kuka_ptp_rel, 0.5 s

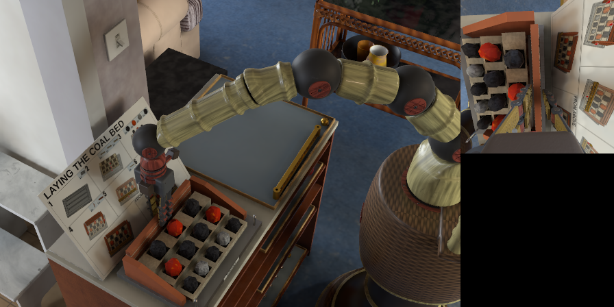R joints -21 44 20 58 1 58 -56, 736 271 98, 0 1 -100, 97 -24 -1, 24. Torso joints 220. Base. Camera 297 1135 1369, 18 -65 -73, -96 -28 1

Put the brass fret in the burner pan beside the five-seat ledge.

PTP_REL {A1 3.10, A2 -13.06, A3 4.53, A4 12.66, A5 0.08, A6 -4.09, A7 -3.20}
